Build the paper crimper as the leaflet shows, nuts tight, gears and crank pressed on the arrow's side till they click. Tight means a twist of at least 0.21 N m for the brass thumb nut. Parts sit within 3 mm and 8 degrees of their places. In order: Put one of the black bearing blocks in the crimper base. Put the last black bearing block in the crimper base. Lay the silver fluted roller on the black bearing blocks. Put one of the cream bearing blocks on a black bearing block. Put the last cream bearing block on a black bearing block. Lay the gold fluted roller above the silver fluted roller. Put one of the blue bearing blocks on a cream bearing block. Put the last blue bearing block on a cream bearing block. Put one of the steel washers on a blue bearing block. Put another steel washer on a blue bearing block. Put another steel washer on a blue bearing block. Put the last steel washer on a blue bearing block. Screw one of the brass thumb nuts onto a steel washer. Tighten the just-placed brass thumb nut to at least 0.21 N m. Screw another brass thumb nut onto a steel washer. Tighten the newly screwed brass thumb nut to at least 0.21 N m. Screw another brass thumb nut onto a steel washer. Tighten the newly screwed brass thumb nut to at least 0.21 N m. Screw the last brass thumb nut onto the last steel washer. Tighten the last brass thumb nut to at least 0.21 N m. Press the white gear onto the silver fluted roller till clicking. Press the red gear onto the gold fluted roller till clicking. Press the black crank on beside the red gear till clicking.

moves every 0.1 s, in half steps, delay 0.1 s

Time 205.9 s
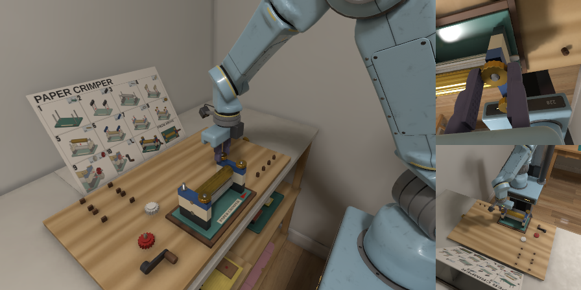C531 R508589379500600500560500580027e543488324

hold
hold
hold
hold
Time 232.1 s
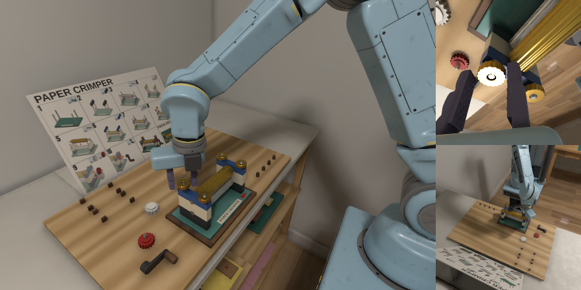C531 R488588347500600500594500535037e553488352

R489500509500398500494
R488500503500416500500
R490500499500440500463
R494500498500468500500
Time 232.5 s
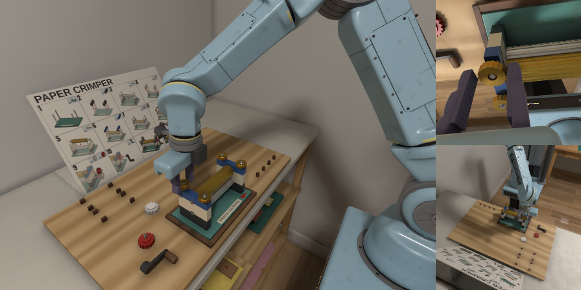C531 R486588349500600500546500589031e552491358

hold
hold
hold
hold
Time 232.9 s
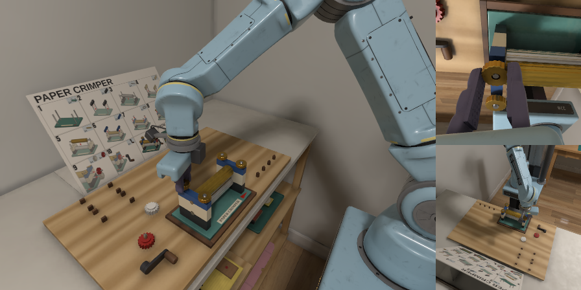C531 R485588349500600500533500595025e552492359

R504500500500528500500
R506500498500558500500
R508502495500584500500
R509502493500602500500
